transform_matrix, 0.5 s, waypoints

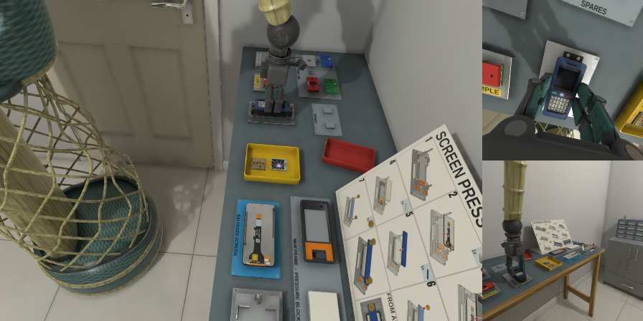R 728 -265 53, -1 0 -100, -47 -88 0, 47. Base. Camera 303 -920 680, 28 58 -77, 91 -41 3
matrix: 0.880 -0.475 -0.007 0.728 -0.475 -0.880 0.000 -0.265 -0.006 0.004 -1.000 0.053; gripper: 0.047
base: 0.000 0.000 0.000

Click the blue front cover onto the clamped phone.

matrix: 0.879 -0.476 0.003 0.728 -0.476 -0.879 -0.008 -0.266 0.006 0.006 -1.000 0.047; gripper: 0.038
base: 0.001 0.000 0.000
